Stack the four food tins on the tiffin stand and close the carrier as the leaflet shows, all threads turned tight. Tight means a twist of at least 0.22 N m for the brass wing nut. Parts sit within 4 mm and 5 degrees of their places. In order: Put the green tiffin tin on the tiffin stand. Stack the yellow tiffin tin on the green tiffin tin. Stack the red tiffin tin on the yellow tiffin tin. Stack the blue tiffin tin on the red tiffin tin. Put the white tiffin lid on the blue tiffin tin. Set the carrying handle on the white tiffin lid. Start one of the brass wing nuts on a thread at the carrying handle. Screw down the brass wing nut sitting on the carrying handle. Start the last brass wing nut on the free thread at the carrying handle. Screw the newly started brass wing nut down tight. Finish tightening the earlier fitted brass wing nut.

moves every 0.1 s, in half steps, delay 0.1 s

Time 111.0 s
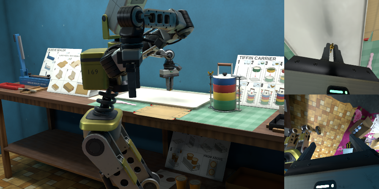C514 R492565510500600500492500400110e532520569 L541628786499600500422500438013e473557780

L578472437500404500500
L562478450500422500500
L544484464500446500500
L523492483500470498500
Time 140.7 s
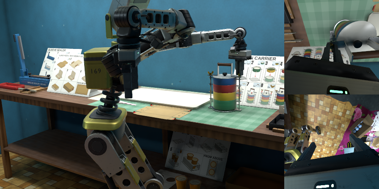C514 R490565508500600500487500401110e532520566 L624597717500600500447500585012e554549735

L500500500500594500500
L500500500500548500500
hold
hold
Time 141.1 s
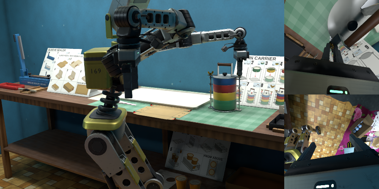C514 R490565508500600500487500401110e532520566 L624597717500600500510500600012e554549735

hold
L500500500500500500525
hold
hold
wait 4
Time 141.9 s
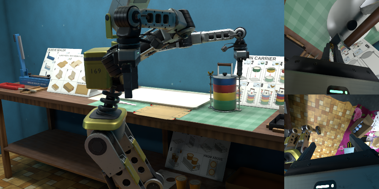C514 R490565508500600500487500401110e532520566 L624597717500600500511500599037e554549735

hold
L500494500500472500500
L500482500500424500500
L500474500500392500500
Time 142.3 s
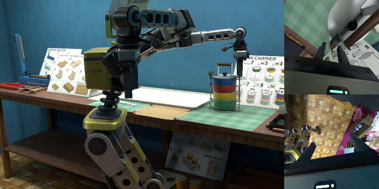C514 R490565508500600500487500401110e532520566 L624597717500600500503500600037e554549735

L500478500500380500500
L500488500500378500500
L500496500500378500500
L500498500500380500500
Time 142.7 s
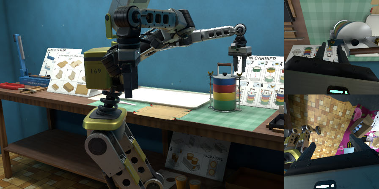C514 R490565508500600500487500401110e532520566 L624593717500600500427500569037e555547734

L500500500500380500500
L500500500500378500500
L500500500500378500500e496492501
L500500500500378500500
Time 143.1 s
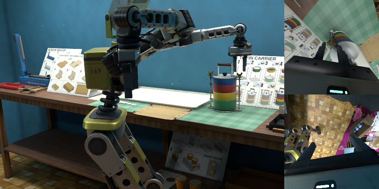C514 R490565508500600500487500401110e532520566 L624592717500600500401500486037e555547734

L500500500500378500500
L500500500500378500500
L500500500500380500500
L500500500500380500500
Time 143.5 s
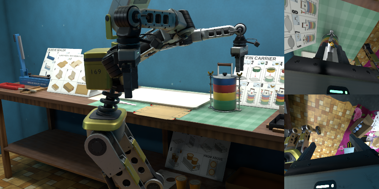C514 R490565508500600500487500401110e532520566 L624592717500600500450500414037e554546734

L500500500500378500500
L500500500500378500500
L500500500500378500500
L500500500500378500500
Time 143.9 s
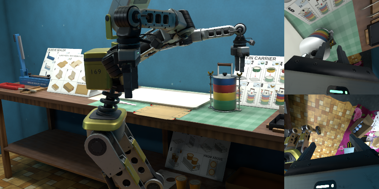C514 R490565508500600500487500401110e532520566 L624592717500600500546500411037e554546734

L500500500500378500500
L500500500500380500500
L500500500500380500500
L500500500500378500500
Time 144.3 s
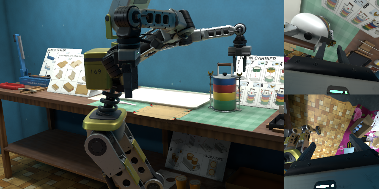C514 R490565508500600500487500401110e532520566 L624592717501600500595499470037e554546735

L500500500500378502500
L500510500500378502500
L500528500500378500500
L500532500500406500500
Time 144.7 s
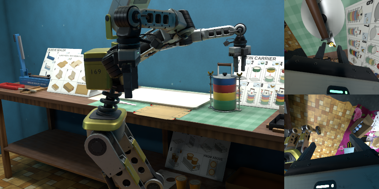C514 R490565508500600500487500401110e532520566 L624594717500600500576500565037e554547735

L500518500500454500500
hold
hold
L500498502500500500500
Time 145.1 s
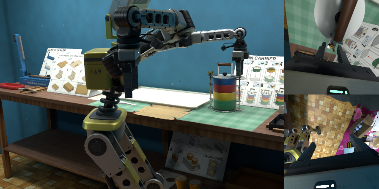C514 R490565508500600500487500401110e532520566 L624597717500600500552500586037e554548735

hold
L500500500
L500500498500500500463
hold
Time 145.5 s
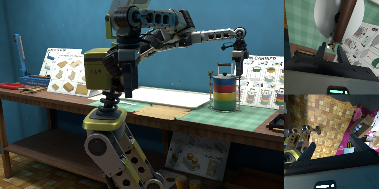C514 R490565508500600500487500401110e532520566 L624597717500600500551500586037e554548735

L500500500
hold
L500500500500528500500
L500500500500574500500
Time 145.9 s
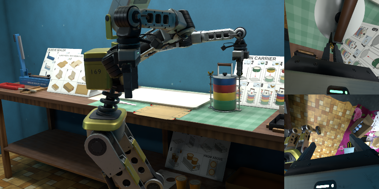C514 R490565508500600500487500401110e532520566 L624597717500600500551500586012e554548735

L500500500500608500500
L500500500500618500500
L500500500500620500500
L500500500500622500500
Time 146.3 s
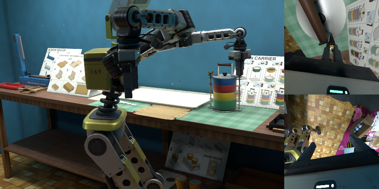C514 R490565508500600500487500401110e532520566 L624597717500600500594500534012e554548735

L500500500500622500500
L500500500500620500500
L500500500500620500500e500494500
L500500500500622500500
